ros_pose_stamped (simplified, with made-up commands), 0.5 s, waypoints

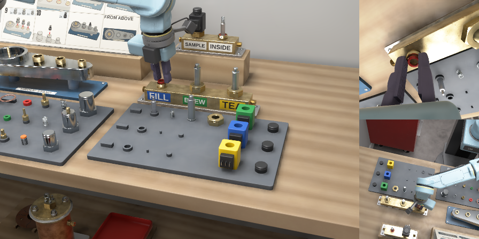R 673 -308 62, 17 -4 -98, -24 -97 0, 17. Camera -237 -680 496, 82 31 -49, 34 -94 -3
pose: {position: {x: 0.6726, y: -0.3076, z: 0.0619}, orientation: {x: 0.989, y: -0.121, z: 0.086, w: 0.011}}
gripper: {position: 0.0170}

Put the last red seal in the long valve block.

pose: {position: {x: 0.6728, y: -0.3073, z: 0.0588}, orientation: {x: 0.989, y: -0.120, z: 0.086, w: 0.011}}
gripper: {position: 0.0270}
